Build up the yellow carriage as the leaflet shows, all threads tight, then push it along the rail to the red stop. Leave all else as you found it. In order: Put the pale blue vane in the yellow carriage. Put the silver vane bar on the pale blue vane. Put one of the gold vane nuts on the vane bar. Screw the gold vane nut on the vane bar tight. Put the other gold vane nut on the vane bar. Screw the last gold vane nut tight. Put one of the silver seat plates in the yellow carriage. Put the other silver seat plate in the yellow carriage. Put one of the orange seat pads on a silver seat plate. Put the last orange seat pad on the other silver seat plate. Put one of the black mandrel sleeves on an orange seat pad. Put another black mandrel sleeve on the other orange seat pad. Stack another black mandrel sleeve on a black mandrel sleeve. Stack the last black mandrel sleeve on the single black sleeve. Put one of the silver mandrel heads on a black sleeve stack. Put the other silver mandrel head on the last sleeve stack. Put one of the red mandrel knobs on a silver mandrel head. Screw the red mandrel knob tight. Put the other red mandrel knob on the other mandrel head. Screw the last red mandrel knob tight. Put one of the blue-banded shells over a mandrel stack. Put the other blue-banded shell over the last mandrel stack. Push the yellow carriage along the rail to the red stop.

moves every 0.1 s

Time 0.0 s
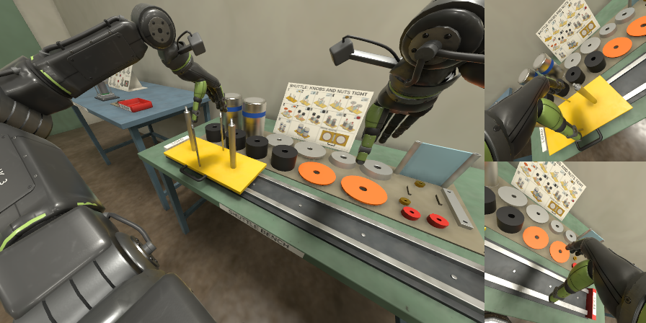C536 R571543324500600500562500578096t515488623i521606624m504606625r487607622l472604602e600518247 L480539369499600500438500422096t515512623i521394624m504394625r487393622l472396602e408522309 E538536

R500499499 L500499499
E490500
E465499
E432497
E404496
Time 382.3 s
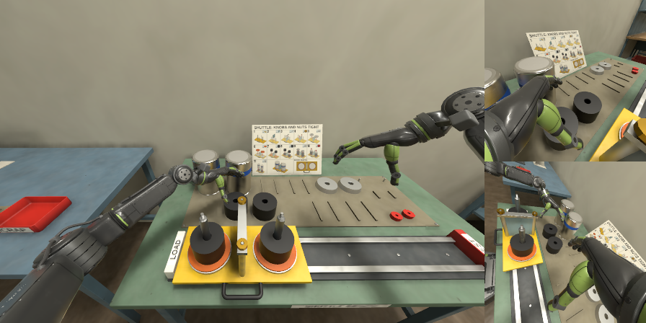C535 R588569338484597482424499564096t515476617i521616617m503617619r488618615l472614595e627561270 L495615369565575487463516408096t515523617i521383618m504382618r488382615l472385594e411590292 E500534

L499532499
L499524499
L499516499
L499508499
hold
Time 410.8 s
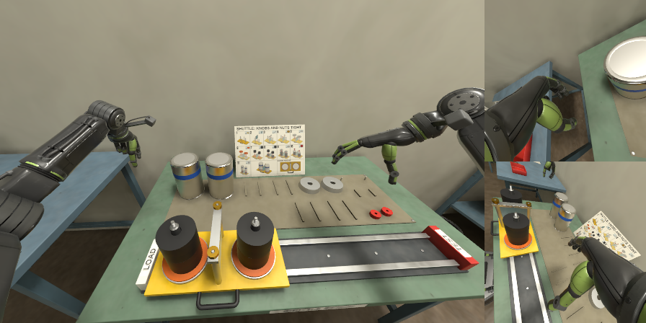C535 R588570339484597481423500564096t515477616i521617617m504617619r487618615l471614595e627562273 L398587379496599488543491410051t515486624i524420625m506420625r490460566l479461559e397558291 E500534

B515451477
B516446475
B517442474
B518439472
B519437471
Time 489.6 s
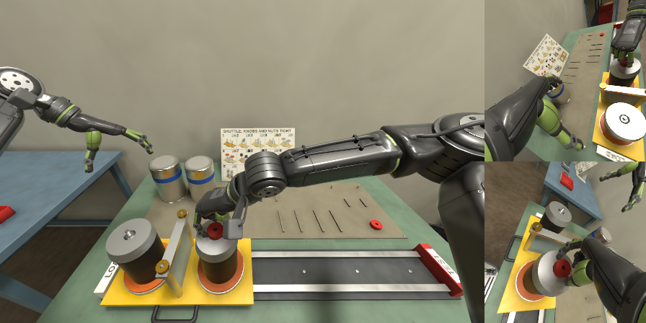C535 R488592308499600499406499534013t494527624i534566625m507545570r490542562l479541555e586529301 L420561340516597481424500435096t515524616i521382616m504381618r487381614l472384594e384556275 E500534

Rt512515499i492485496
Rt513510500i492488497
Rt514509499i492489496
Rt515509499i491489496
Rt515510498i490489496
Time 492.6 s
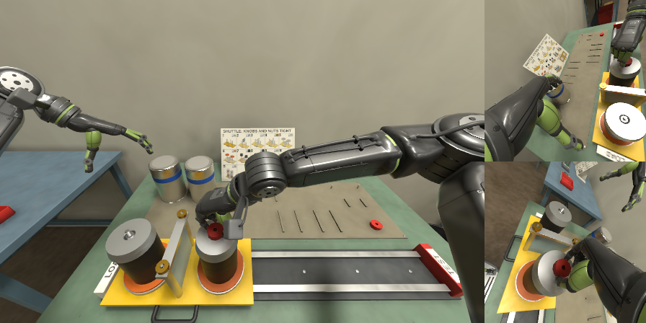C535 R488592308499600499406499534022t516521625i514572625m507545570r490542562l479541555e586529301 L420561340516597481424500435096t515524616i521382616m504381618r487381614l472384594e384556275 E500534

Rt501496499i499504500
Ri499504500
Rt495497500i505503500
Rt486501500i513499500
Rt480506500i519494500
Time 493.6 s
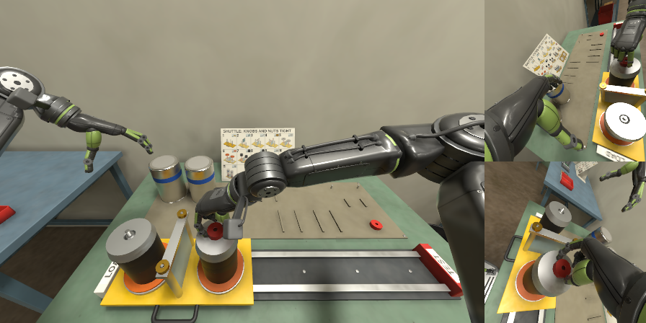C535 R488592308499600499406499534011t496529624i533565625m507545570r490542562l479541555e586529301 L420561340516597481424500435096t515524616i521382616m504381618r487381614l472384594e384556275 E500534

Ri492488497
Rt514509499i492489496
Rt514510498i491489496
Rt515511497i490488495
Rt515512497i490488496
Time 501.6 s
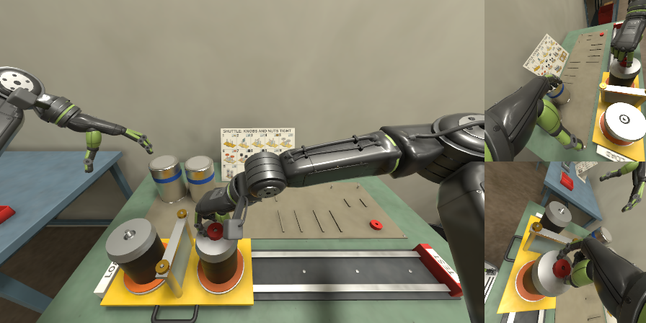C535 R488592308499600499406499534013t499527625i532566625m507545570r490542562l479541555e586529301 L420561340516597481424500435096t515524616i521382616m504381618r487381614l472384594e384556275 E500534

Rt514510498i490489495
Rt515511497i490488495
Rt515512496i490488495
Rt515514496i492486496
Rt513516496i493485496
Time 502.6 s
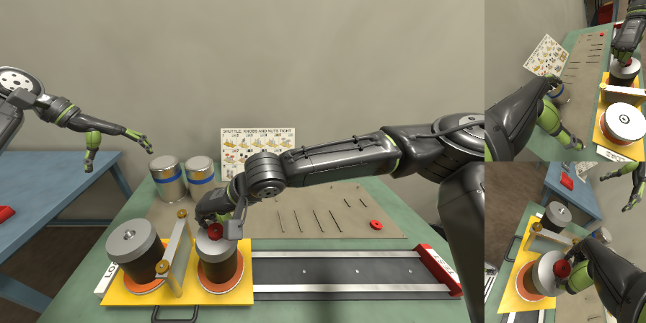C535 R488592308499600499406499534028t516517624i514576625m507545570r490542562l479541555e586529301 L420561340516597481424500435096t515524616i521382616m504381618r487381614l472384594e384556275 E500534

Rt486501500i513499500
Rt480507500i519494500
Rt481509500i517491500
Rt492511500i508490499
Rt503514500i498487498
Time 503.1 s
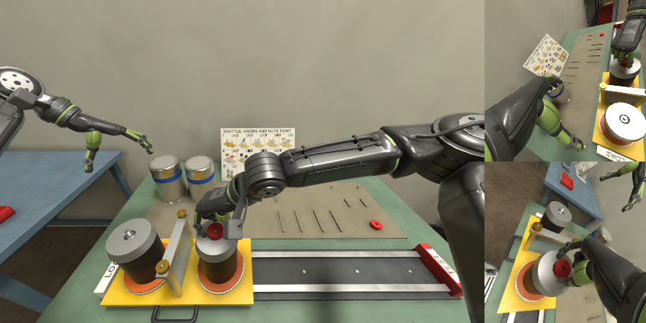C535 R488592308499600499406499534015t494526624i535566625m507545570r490542562l479541555e586529301 L420561340516597481424500435096t515524616i521382616m504381618r487381614l472384594e384556275 E500534

Rt511517499i492485496
Rt514511500i492487497
Ri492488497
Rt514509499i492489496
Rt514510498i491489496
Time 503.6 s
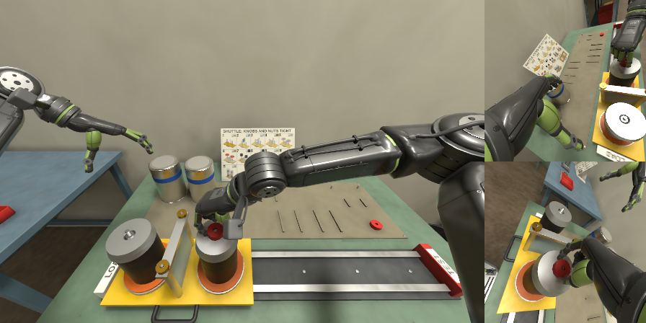C535 R488592308499600499406499534014t499526625i530566625m507545570r490542562l479541555e586529301 L420561340516597481424500435096t515524616i521382616m504381618r487381614l472384594e384556275 E500534

Rt515511497i491489495
Rt515512497i490488496
Rt515514496i491487496
Rt514515496i492486496
Rt512517496
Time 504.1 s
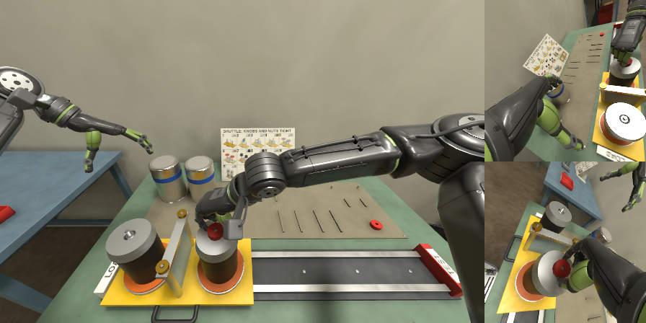C535 R488592308499600499406499534022t512521624i516571625m507545570r490542562l479541555e586529301 L420561340516597481424500435096t515524616i521382616m504381618r487381614l472384594e384556275 E500534

Rt505500499i496501500
R501499498t503498499i499504500
Rt502496499i499505500
Rt498497500i502503500
Rt489499500i509501500
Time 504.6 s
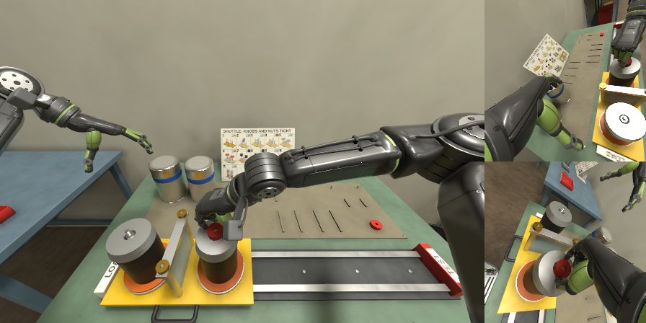C535 R488592308499600499406499534029t515517624i515576625m507545570r490542562l479541555e586529301 L420561340516597481424500435096t515524616i521382616m504381618r487381614l472384594e384556275 E500534

Rt482504500i517496500
Rt480509500i519492500
Rt487510500i512491500
Rt499513500i502488499
Rt509516499i494485497
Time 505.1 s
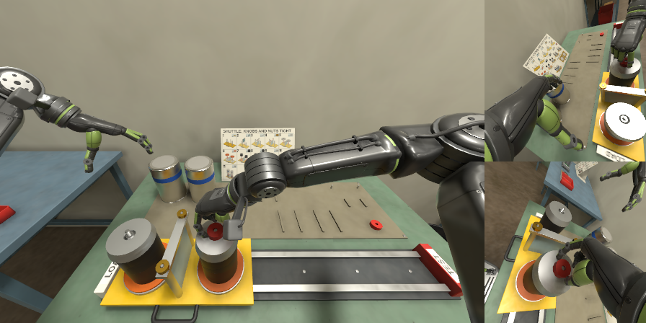C535 R488592308499600499406499534012t495528624i534565625m507545570r490542562l479541555e586529301 L420561340516597481424500435096t515524616i521382616m504381618r487381614l472384594e384556275 E500534

Rt512516499i491484496
Rt513510500i492488497
Rt513509500
R501499499t514509499i491489496
Rt515510498i490489496
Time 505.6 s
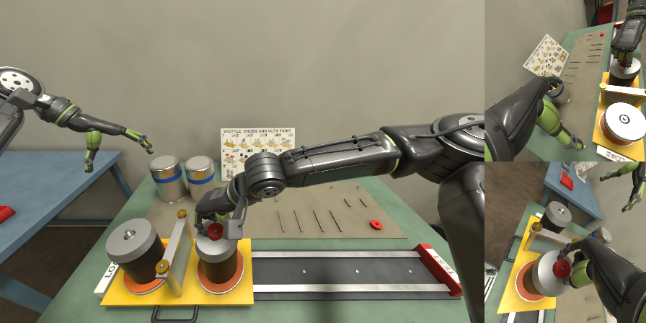C535 R487592308499600499406499534015t500526624i530567626m507545570r490542562l479541555e586529301 L420561340516597481424500435096t515524616i521382616m504381618r487381614l472384594e384556275 E500534

Rt516511497i490489495
Rt516513496i491488495
Rt515515496i492487496
Rt513516496i493485496
Rt511517496
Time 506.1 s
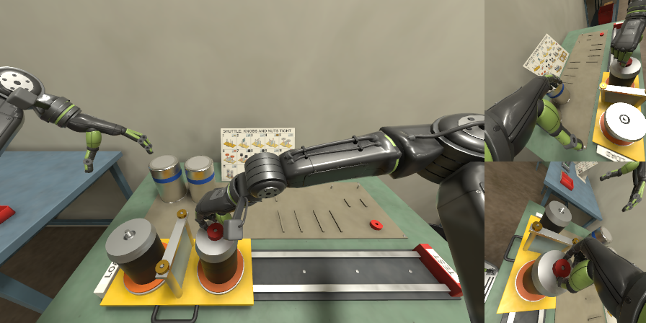C535 R488592308499600499406499534022t514521624i515572625m507545570r490542562l479541555e586529301 L420561340516597481424500435096t515524616i521382616m504381618r487381614l472384594e384556275 E500534

Rt504499500i498502500
Rt502496499i500505500
Rt500496500
Rt493498500i506502500
Rt484502500i514498500
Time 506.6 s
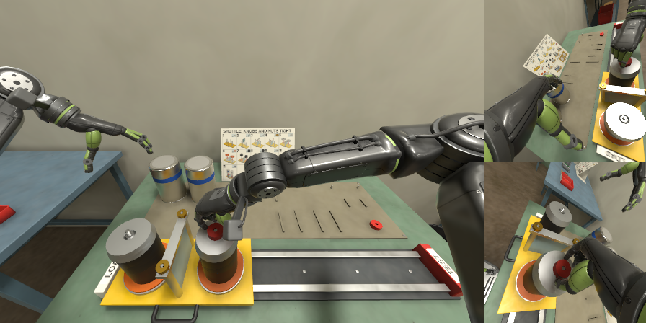C535 R488592308499600499406499534029t512517624i517576625m507545570r490542562l479541555e586529301 L420561340516597481424500435096t515524616i521382616m504381618r487381614l472384594e384556275 E500534

Rt479507500i519493500
Rt484510500i516491500
Rt494511500i506490499
Rt505514500i496487498
Rt511516499i491484496
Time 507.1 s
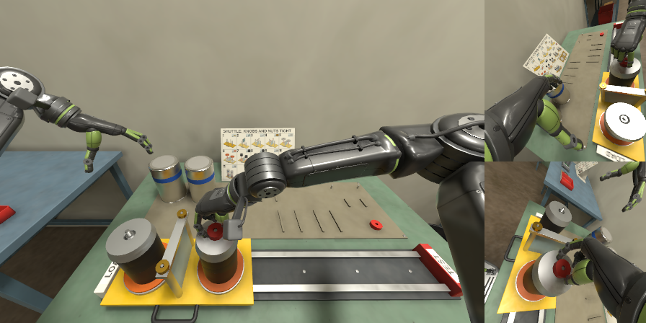C535 R488592308499600499406499534011t495529624i533565625m507545570r490542562l479541555e586529301 L420561340516597481424500435096t515524616i521382616m504381618r487381614l472384594e384556275 E500534

Rt513511500i492487497
Rt514509500i493488497
Rt515509499i492489496
Rt514510498i491489496
Rt515511497i490488495
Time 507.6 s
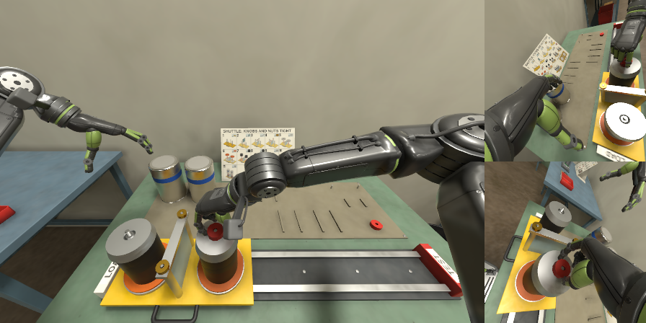C535 R488592308499600499406499534017t502525625i528568625m507545570r490542562l479541555e586529301 L420561340516597481424500435096t515524616i521382616m504381618r487381614l472384594e384556275 E500534

Rt515512497i490488496
Rt515514496i491487496
Rt514516496i493486496
hold
Rt505500499i497501500
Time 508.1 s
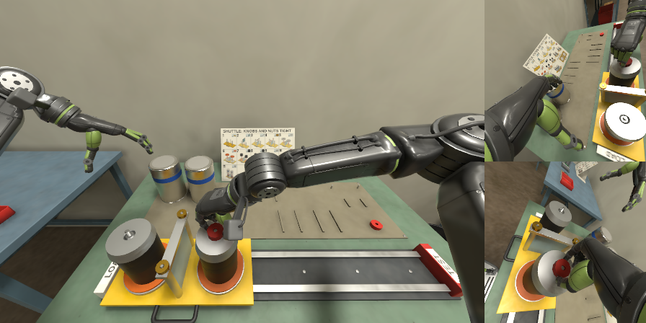C535 R488592308499600499406499534022t515521625i515571625m507545570r490542562l479541555e586529301 L420561340516597481424500435096t515524616i521382616m504381618r487381614l472384594e384556275 E500534

Rt502497499i498504500
Rt502496499i499505500
Rt497497500i503503500
Rt488500500i511500500
Rt481505500i518495500
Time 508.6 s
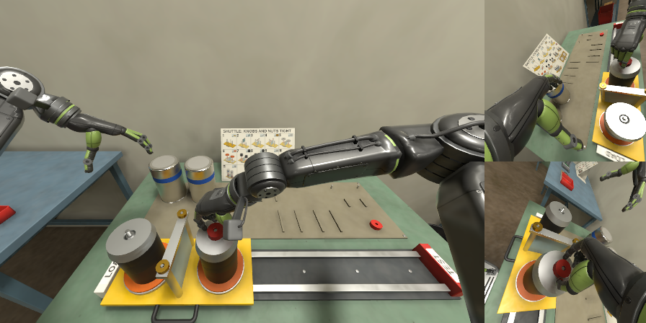C535 R488592308499600499406499534028t509517624i521576625m507545570r490542562l479541555e586529301 L420561340516597481424500435096t515524616i521382616m504381618r487381614l472384594e384556275 E500534

Rt480509500i518492500
Rt489510500i510490499
Rt501513500i500488498
Rt510516499i493485497
Rt511515499i491485497
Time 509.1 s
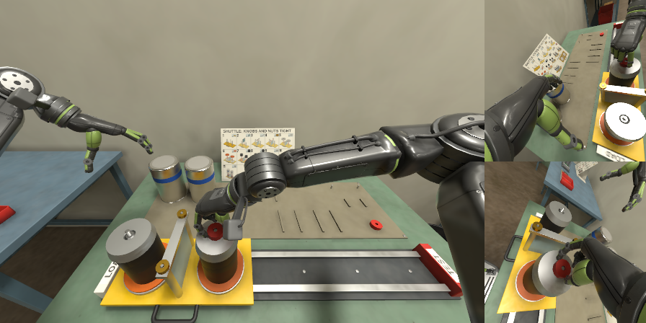C535 R488592308499600499406499534011t496529624i533564625m507545570r490542562l479541555e586529301 L420561340516597481424500435096t515524616i521382616m504381618r487381614l472384594e384556275 E500534

Rt513510500i492488497
Rt514509499i492489496
Rt515509499i492489496
Rt515511498i491489496
Rt515512497i490489496
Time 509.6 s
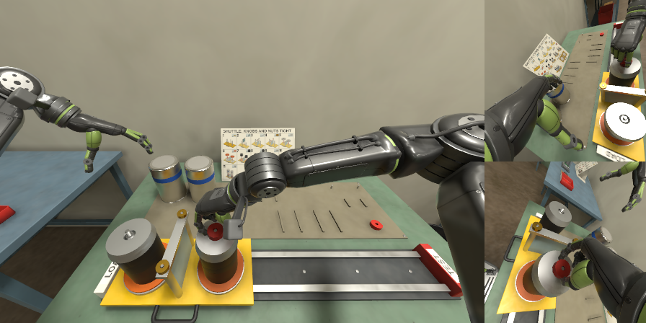C535 R488592308499600499406499534018t502524625i527568625m507545570r490542562l479541555e586529301 L420561340516597481424500435096t515524616i521382616m504381618r487381614l472384594e384556275 E500534

Rt515513496i490488495
Rt515515496i492487496
Rt513516496i495485496
hold
Rt503498499i497503500
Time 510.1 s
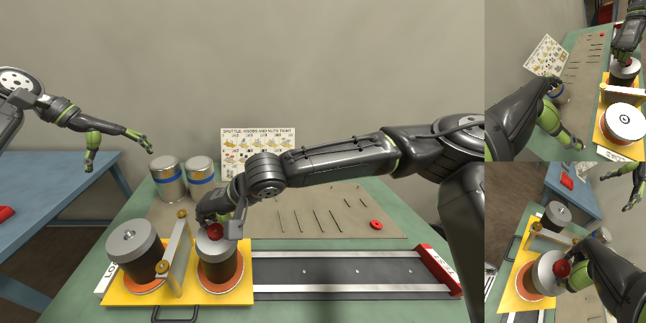C535 R488592308499600499406499534023t515521625i515572625m507545570r490542562l479541555e586529301 L420561340516597481424500435096t515524616i521382616m504381618r487381614l472384594e384556275 E500534

Rt502496499i499505500
Rt499496500i501505500
Rt492498500i508502500
Rt483503500i516497500
Rt480508500i519492500
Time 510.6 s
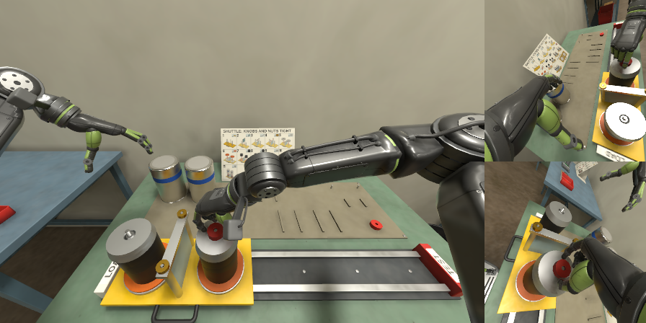C535 R488592308499600499406499534027t504518624i526575625m507545570r490542562l479541555e586529301 L420561340516597481424500435096t515524616i521382616m504381618r487381614l472384594e384556275 E500534

Rt485510500i514491500
Rt496512500i504489499
Rt507515499i495486497
Rt512516499i491484496
Rt513510500i492488497
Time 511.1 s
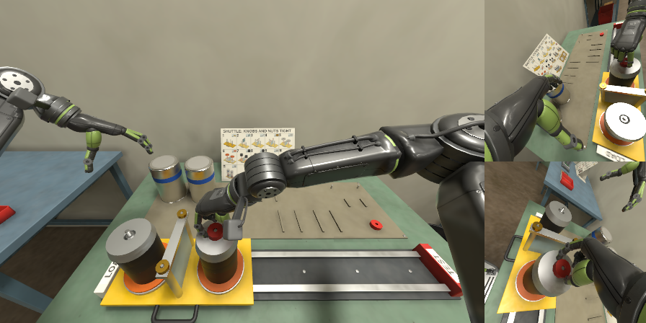C535 R488592308499600499406499534011t497529624i533564625m507545570r490542562l479541555e586529301 L420561340516597481424500435096t515524616i521382616m504381618r487381614l472384594e384556275 E500534

Rt513509500i492489497
Rt514509499i491489496
Rt515510498i491489496
Rt515511497i490489495
Rt515513497i490488496
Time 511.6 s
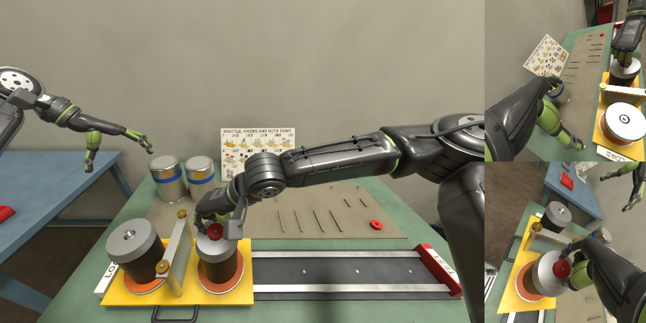C535 R488592308499600499406499534019t504523624i525569625m507545570r490542562l479541555e586529301 L420561340516597481424500435096t515524616i521382616m504381618r487381614l472384594e384556275 E500534

Rt515515496i491487496
Rt514516496i494486496
Ri497485496
R501499498t505500499i497501500
Rt502496499i498504500
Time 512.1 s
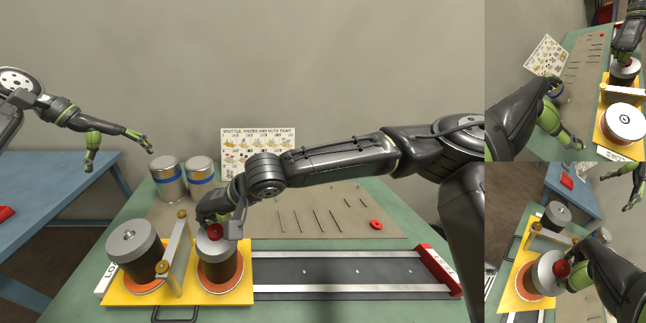C535 R488593308499600499406499534024t515520624i514573625m507545570r490542562l479541555e586529301 L420561340516597481424500435096t515524616i521382616m504381618r487381614l472384594e384556275 E500534

Ri499505500
Rt495498500i504503500
Rt486501500i513499500
Rt480506500i519494500
Rt482509500i518491500
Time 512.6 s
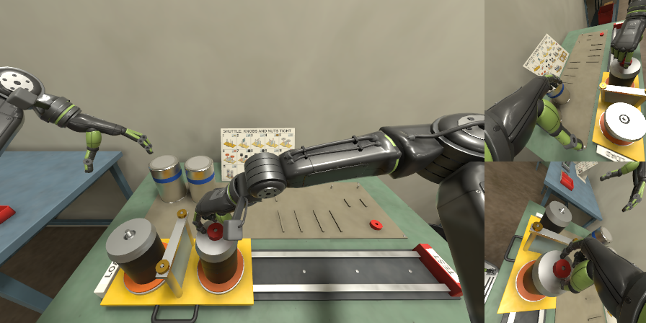C535 R488592308499600499406499534024t500520624i529573625m507545570r490542562l479541555e586529301 L420561340516597481424500435096t515524616i521382616m504381618r487381614l472384594e384556275 E500534

Rt492511500i508490499
Rt503514500i498487498
Rt511516499i492485496
Rt514511500i492487497
Ri492488497
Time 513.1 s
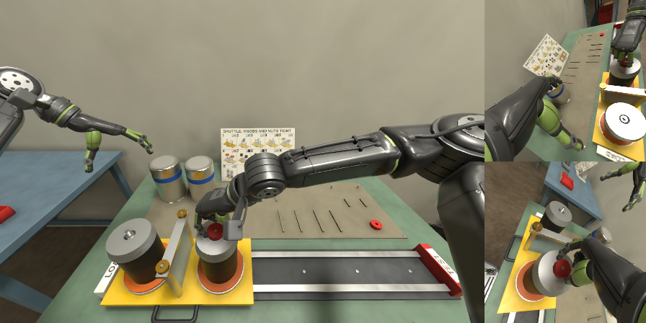C535 R488592308499600499406499534011t497529624i533565625m507545570r490542562l479541555e586529301 L420561340516597481424500435096t515524616i521382616m504381618r487381614l472384594e384556275 E500534

R501499499t514509499i492489496
Rt514510498i491489496
Rt515511497i490489495
Rt515512497i490488496
Rt515514496i491487496
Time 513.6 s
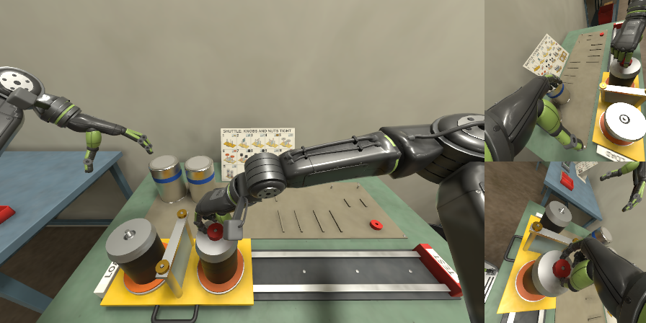C535 R488593308499600499406499534020t506522624i523570625m507545570r490542562l479541555e586529301 L420561340516597481424500435096t515524616i521382616m504381618r487381614l472384594e384556275 E500534

Rt514515496i492486496
Rt512516496
Rt506500500i496501500
Rt503498499i498503500
Rt502496499i499505500
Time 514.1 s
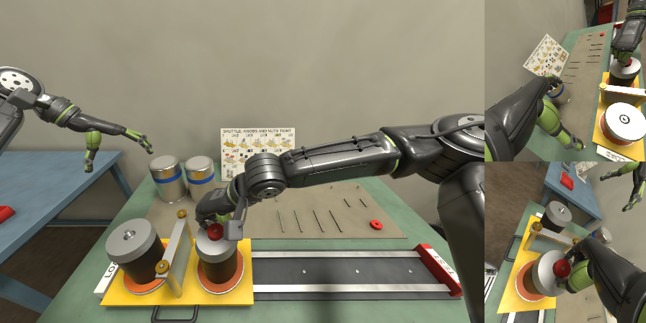C535 R488593308499600499406499534025t516519624i514574625m507545570r490542562l479541555e586529301 L420561340516597481424500435096t515524616i521382616m504381618r487381614l472384594e384556275 E500534

Rt498497500i502504500
Rt489499500i509501500
Rt481504500i517496500
Rt480509500i519491500
Rt487510500i512490500
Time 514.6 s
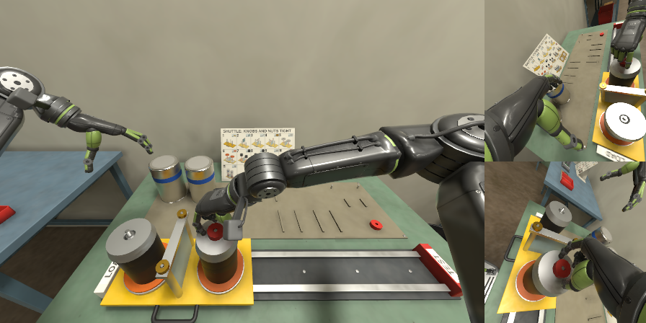C535 R488593308499600499406499534022t496521624i533571625m507545570r490542562l479541555e586529301 L420561340516597481424500435096t515524616i521382616m504381618r487381614l472384594e384556275 E500534

Rt499513500i502488499
Rt509516499i494486497
Rt512516499i491485496
Rt513510500i492488497
Rt514509500
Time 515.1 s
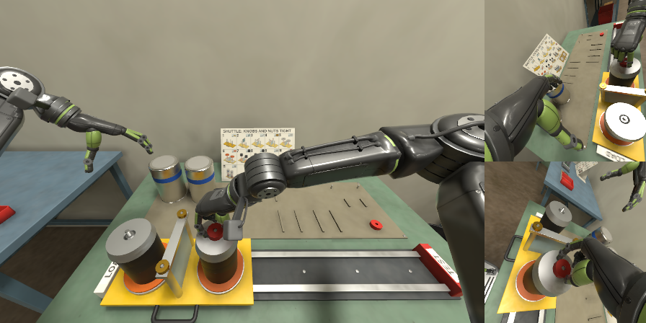C535 R488593308499600499406499534011t497529624i532565625m507545570r490542562l479541555e586529301 L420561340516597481424500435096t515524616i521382616m504381618r487381614l472384594e384556275 E500534

Rt514509499i491489496
Rt515510498i490489496
Rt515511497i489489495
Rt516513496i491488495
Rt515515496i492487496
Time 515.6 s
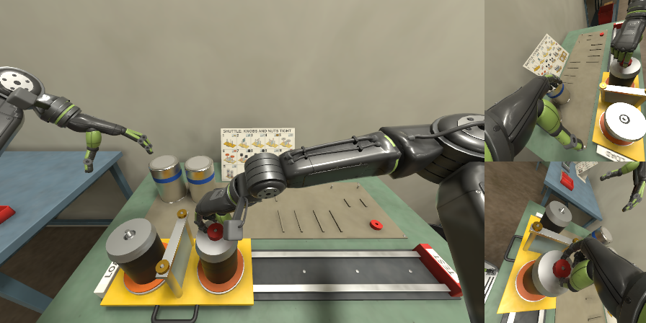C535 R488593308499600499406499534021t508522624i521571625m507545570r490542562l479541555e586529301 L420561340516597481424500435096t515524616i521382616m504381618r487381614l472384594e384556275 E500534

Rt513516496i494485496
Rt511517496
Rt504499499i498502500
Rt501496499i499505500
Ri500505500
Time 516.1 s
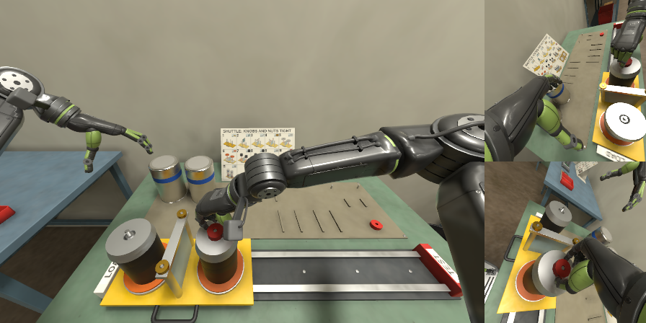C535 R488593308499600499406499534027t516518624i514575625m507545570r490542562l479541555e586529301 L420561340516597481424500435096t515524616i521382616m504381618r487381614l472384594e384556275 E500534

Rt493498500i506503500
Rt484502500i514498500
Rt479507500i519493500
Rt484510500i516490500
Rt494511500i506489499
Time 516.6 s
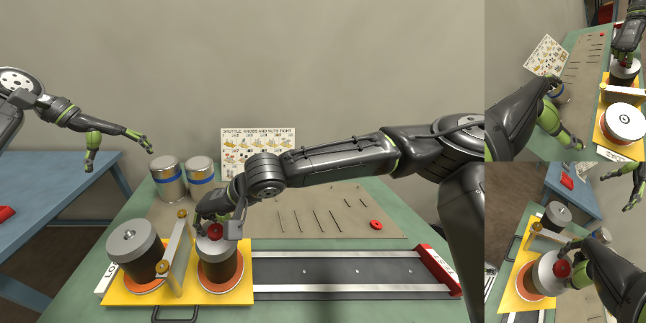C535 R488592308499600499406499534018t494524624i534569625m507545570r490542562l479541555e586529301 L420561340516597481424500435096t515524616i521382616m504381618r487381614l472384594e384556275 E500534

Rt505514500i496487498
Rt511516499i491485496
Rt513511500i492488497
Rt513510500
Rt514509499i492489496
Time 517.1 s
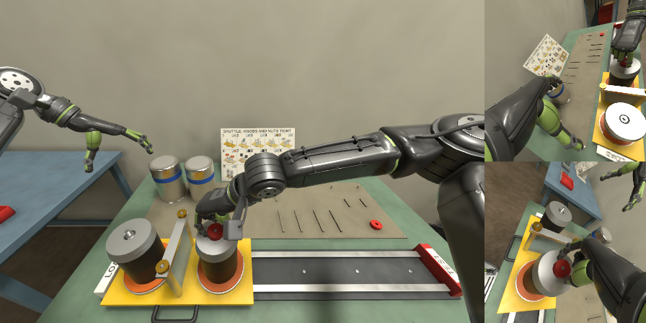C535 R488592308499600499406499534013t498528624i532566625m507545570r490542562l479541555e586529301 L420561340516597481424500435096t515524616i521382616m504381618r487381614l472384594e384556275 E500534

Rt514510498i491489496
Rt515511497i490489495
Rt516512497i491488496
Rt516514496i492487496
Rt514516496i493486496
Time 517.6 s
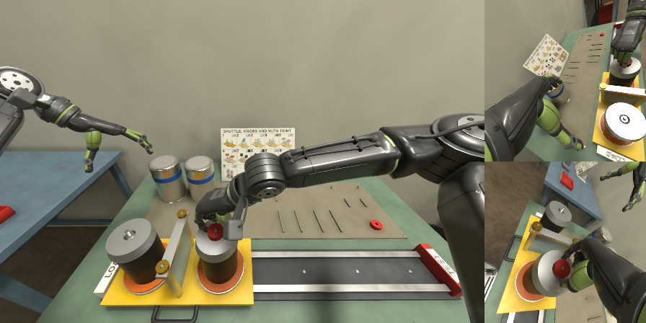C535 R488593309499600499406499534022t510521624i519571625m507545570r490542562l479541555e586529301 L420561340516597481424500435096t515524616i521382616m504381618r487381614l472384594e384556275 E500534

Rt512517496
Rt505500500i496501500
Rt503497499i499504500
Rt501496499i499505500
Rt497497500i504503500
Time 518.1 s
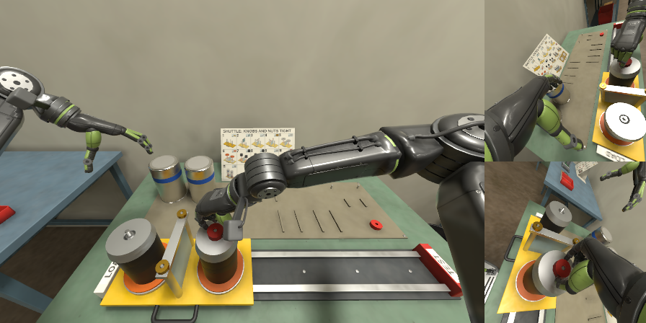C535 R488593308499600499406499534028t516518624i514576625m507545570r490542562l479541555e586529301 L420561340516597481424500435096t515524616i521382616m504381618r487381614l472384594e384556275 E500534

Rt488500500i511500500
Rt481505500i518495500
Rt481509500i518491500
Rt489510500i510490500
Rt501513500i500488499
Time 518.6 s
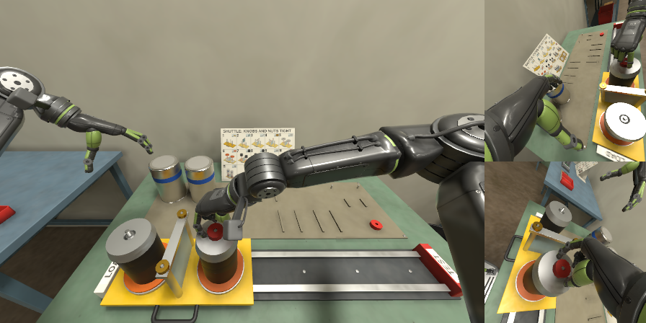C535 R488593308499600499406499534016t494525624i535567625m507545570r490542562l479541555e586529301 L420561340516597481424500435096t515524616i521382616m504381618r487381614l472384594e384556275 E500534

Rt510516499i493485497
Rt511516499i491485496
Rt513510500i492488497
R501499499t514509499i492489496
Rt515509499i491489496
